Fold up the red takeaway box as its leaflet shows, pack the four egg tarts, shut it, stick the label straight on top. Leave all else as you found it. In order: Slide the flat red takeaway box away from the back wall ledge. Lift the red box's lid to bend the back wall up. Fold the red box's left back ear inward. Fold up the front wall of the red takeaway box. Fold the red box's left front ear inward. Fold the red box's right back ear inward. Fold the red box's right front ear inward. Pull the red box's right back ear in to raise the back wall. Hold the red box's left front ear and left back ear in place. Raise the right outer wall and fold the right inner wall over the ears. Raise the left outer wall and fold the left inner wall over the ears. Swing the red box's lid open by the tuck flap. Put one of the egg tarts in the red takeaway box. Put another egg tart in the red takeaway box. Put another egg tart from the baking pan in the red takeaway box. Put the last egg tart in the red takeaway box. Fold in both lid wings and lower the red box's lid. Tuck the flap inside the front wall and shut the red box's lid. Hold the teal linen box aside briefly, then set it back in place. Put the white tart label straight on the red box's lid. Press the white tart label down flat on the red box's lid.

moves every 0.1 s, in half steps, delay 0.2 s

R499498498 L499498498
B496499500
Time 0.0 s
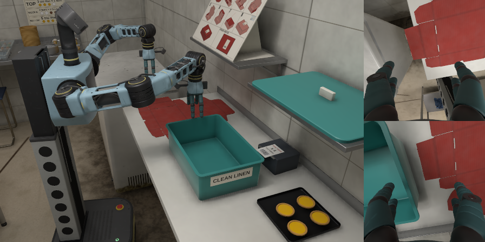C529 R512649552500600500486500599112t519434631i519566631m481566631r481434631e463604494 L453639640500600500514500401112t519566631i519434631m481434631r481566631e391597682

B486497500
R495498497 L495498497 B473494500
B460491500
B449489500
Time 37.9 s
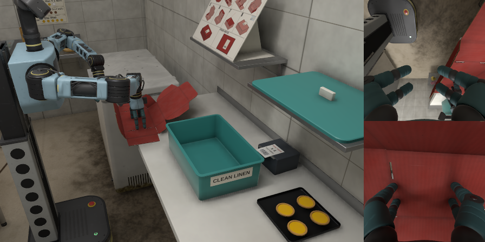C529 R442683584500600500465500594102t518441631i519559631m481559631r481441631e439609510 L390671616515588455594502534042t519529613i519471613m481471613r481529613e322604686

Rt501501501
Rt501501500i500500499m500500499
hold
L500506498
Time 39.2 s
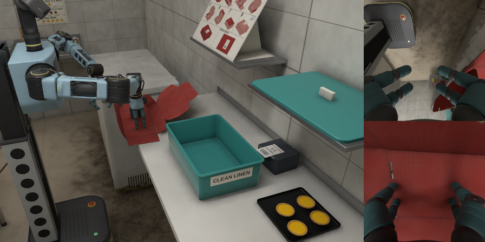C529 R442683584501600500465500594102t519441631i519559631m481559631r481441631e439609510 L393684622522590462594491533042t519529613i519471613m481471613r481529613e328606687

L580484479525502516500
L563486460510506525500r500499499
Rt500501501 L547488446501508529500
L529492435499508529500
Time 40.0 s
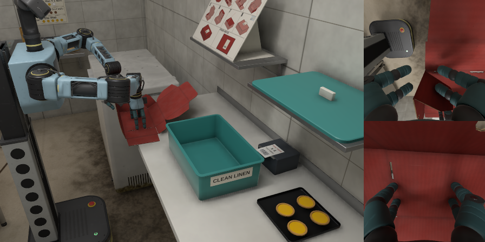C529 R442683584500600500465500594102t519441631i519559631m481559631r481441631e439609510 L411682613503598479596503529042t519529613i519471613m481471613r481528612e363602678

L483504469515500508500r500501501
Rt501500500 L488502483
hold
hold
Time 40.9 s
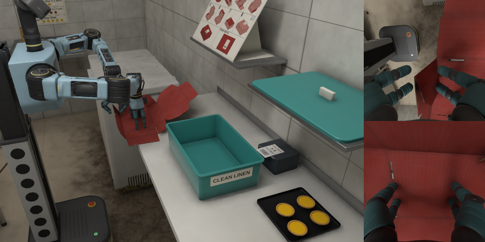C529 R442683584500600500465500594102t519441631i519559631m481559631r481441631e439609510 L409683606497599488596507529042t519529613i519471613m481471613r481529613e371601673

L506486576483494477500
L500456574488484481500
Rr500501500 L494424556496472491500
L498408534502458500500
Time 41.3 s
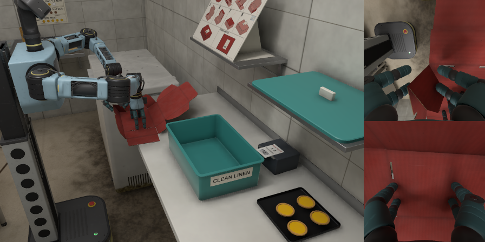C529 R442683584500600500465500594102t518441631i519559631m481559631r481441631e439608510 L411681614505598479595501530042t519529613i519471613m481471613r481529613e358601680

Rt501501500 L504416517504448507500
L517440504504438509500
L528466495505432512500e532476485
L537482491505426512500e549476475
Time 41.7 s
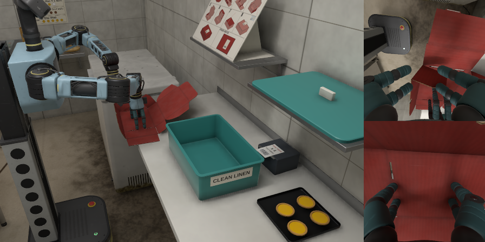C529 R442683584500600500465500594102t518441631i519559631m481559631r481441631e439608510 L411668620511598481586500550042t519529613i519471613m481471613r481529613e352596682

Ri500500499 L540492487505424514500
L543494486505422512500
L541496485505422512500
L541494485505422512500
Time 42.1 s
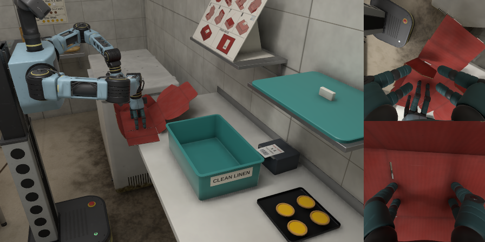C529 R442683584500600500465500594102t519441631i519559631m481559631r481441631e439609510 L416665620510599488560504580042t519529613i519471613m481471613r481529613e360593679

R497504497 L543496486505422512500
R497496497i500500501m500500501 L543496486505420512500
R497486497 L543496486505420512500
R497472497 L541494485505420512500
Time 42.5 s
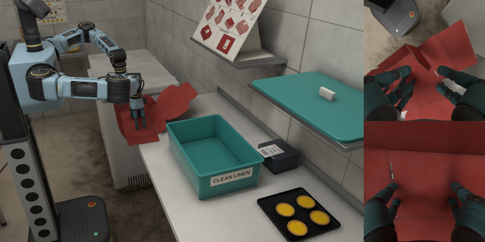C529 R442683584501600500465500594102t519441631i519559630m481559631r481441631e439609510 L423665618507600495522504598042t519529613i519471613m481471613r481529613e368592673

R496460499r500500501 L539494485505426512500
R496466499m500500499r500499500 L528496488504446507500
hold
Rt500499500 L505500497502486500500
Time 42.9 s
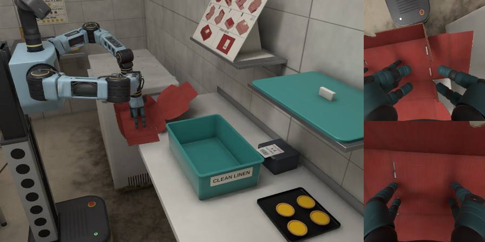C529 R442679584500600500465500594102t519441631i519559631m481559632r481442632e439607509 L430664616501600499479501598042t519529613i519471613m481471613r481529613e376591667

hold
hold
hold
R503482486t500506500i500494500m500493500r500505500 L498498500
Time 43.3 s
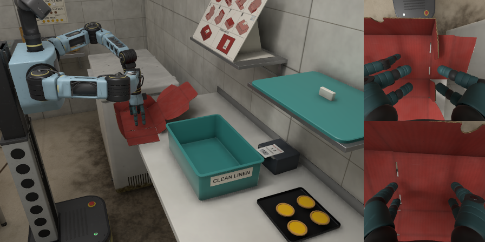C529 R442677584500600500465500594103t519441631i519559631m481559631r481441631e439606509 L431664615500600500470500596042t519529613i519471613m481471613r481529613e377591666

R507464473500498500500t500512500i500488500m500487500r500511500
R516450461500490500500t500512500m500487500r500511500
R522450454501478502500t500512496i500489498m500488494r500511499 L499500498
R534464453501458502500t500512488i500489490m500487487r500511492 L503510488
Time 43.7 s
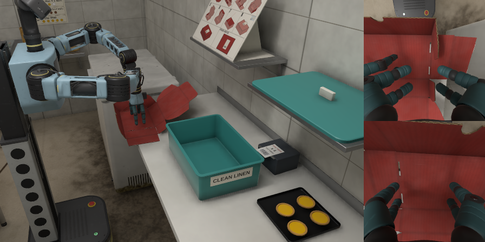C529 R442674582500600500464500593087t519449631i519552631m481551631r481447631e439605505 L431664616500600500470500595042t519529613i519471613m481471613r481529613e377591666

R542482455501442504500t500517483i500486486m500483483r500512487 L510524478e522506479
R547494460501430504500t499511489i500487488m500492493r500514487 L517540463
R549500461501424504500t501504500i500490498m500493498r500511497 L524550454
R548504463501422504500t501502497i500497495m500497496r500504495 L525558449
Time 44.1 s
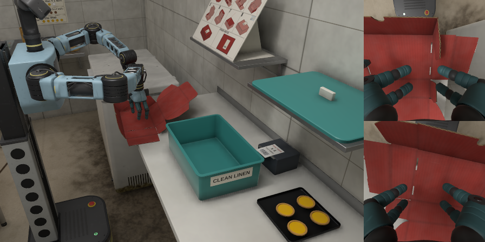C529 R448669575499600501444498583053t517468617i519537622m481533618r481462623e439603499 L432666614500600500470500595042t519529613i519471613m481471613r481529613e379592664

R549504461501422502500i500497494m500497495r500503494e497500481 L523562450
R548504463501422502500e496498483 L516566459
R548502463503422503500t500503498i500496498m500495497r500504498 L512568470
R548504463501422502500t500500499i500499499m500500499r500501498 L504560483
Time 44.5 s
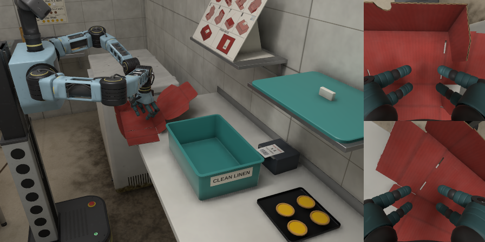C529 R456669569496600501415496553043t519471614i519530615m481529614r481470616e438603495 L436675606500600501470499595042t519529613i519471613m481471613r481529613e386597656

R546504464501422502500i500500499 L500550492
R546504464501422502500t500499500 L499536498
R548504465501424504500 L498526500
R548510465501430502500
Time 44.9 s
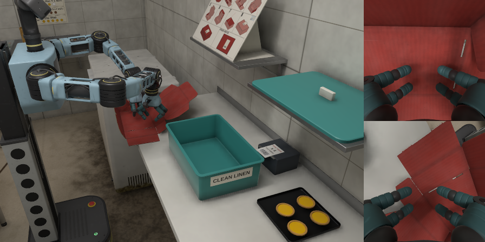C529 R464670563493600500401494514041t519472612i519528613m481528613r481471613e438604493 L438685603500600500470499595042t519529613i519471613m481471613r481529613e388602654

R549520469501440502500
R549536477502460500500 L498504501
R547546485500476500500e504516526
R535540490
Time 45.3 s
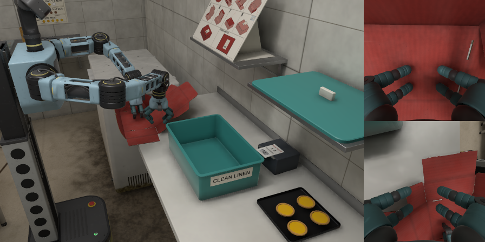C529 R472672558492600498403491477041t519472613i519529613m481529613r481471613e438606494 L438687603500600500470500596042t519529613i519471613m481471613r481529613e388602653

hold
Lt500499500
hold
hold
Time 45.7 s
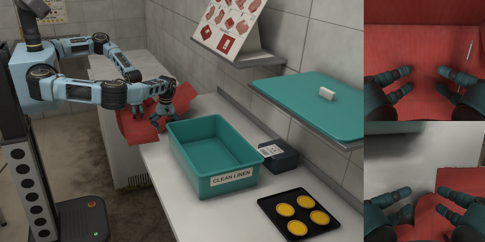C529 R477678556492600497405491470041t519472613i519529613m481529613r481471613e438608496 L438687603500600500470500596042t519529613i519471613m481471613r481529613e388602653

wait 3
R499498504 Lr500499500
Lt500500499r500499499
hold
hold
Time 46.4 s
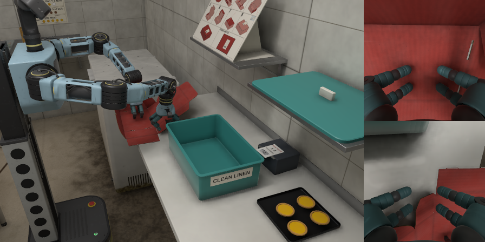C529 R477678557492600497405492470041t519472613i519529613m481529613r481471613e438608497 L438687603500600500470500596041t519528613i519471613m481471613r481529613e388602653

Lt500501500
Lr500501500
hold
R498504500
R496524499 Lt500501501r500501501
R493544502
R481546512
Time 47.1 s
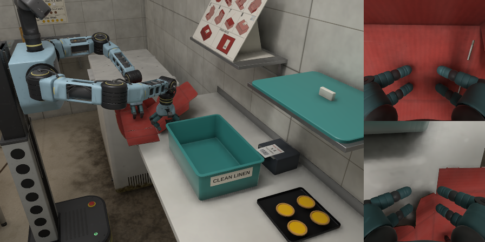C529 R477679557492600497405491470041t519472613i519529613m481529613r481471613e438608497 L438687603500600500470500596041t519528612i519472613m481472613r481528612e388603654

R468532521502500500500
R459504515508500502500 Lm500499501
R456480503517500504500
R449466498530502503500
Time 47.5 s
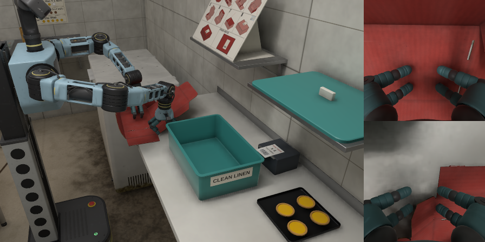C529 R474685559492600498405491470041t519472613i519529613m481529613r481471613e438611497 L438687603500600500470500596041t519528613i519472613m481472613r481528613e388602653

R437464503541502500500
R429468519548504489500
R426476539548508479500e467500418
R432486559539508475500e479500452 Lt500501501
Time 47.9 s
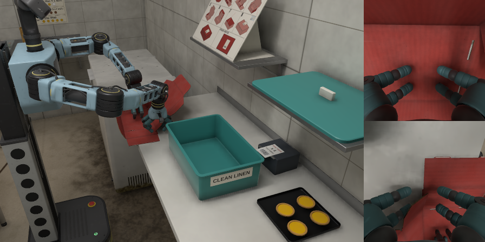C529 R465680559492598517405498470041t519472613i519529613m481529613r481471613e435610484 L438687603500600500470500596041t519528613i519471613m481472613r481528613e388602654

R441496570525508473500
R461506575507506479500
R477514575493502486500 Lt500502501
R494520566481500493500r500501499
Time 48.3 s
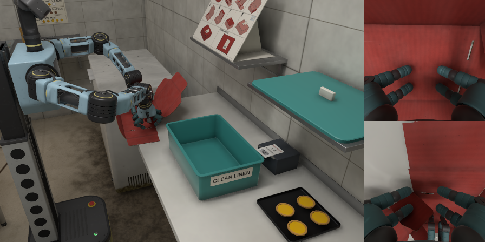C529 R457679569507594532404516476041t519472613i519529613m481529613r481471613e433611479 L438687603500600500470500596041t519528613i519472613m481472613r481529613e388603653

R503520554475498500500 Li500499501
R507516539476498504500
R508512525480498507500 Lr500501500
R505508514
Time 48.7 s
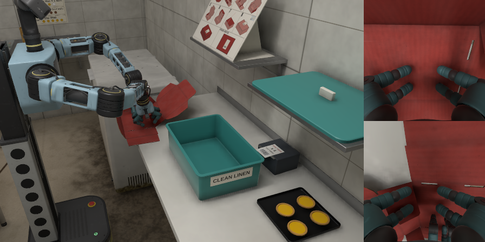C529 R456682578508597522405514473041t519472613i519529613m481529613r481472612e437612493 L438687603500600500470500596041t519528613i519471613m481471613r481529613e388603653

Rr500499501
Lr500501500
Lr500499500
Lr500499500
